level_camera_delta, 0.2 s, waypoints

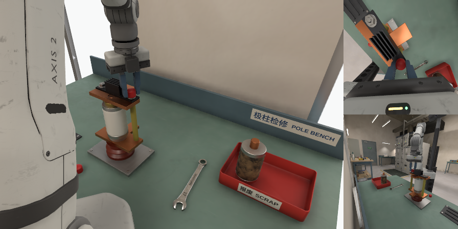R -118 329 606, 0 100 0, 88 0 48, 26. Base. Camera 594, 0 56 83, 100 0 0

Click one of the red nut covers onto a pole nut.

R500502500499500500474
